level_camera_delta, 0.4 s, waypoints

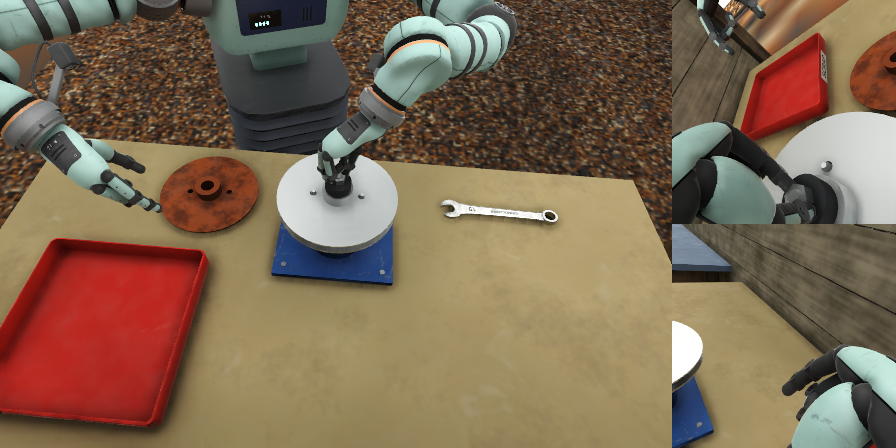R -243 402 327, 46 85 27, 51 0 -86, 43, tips 12 1 104, 13 78 105, 5 37 62. L 17 451 394, 0 100 0, 86 0 51, 5, tips 16 -28 104, 13 -52 105, 6 -37 53. Base. Camera 638, 2 83 56, 100 -3 0

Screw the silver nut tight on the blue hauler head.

R500500500500500500501t500500500i500500500m500500500 L499500500500527500495t502466481i507532482m500500500 B500500500
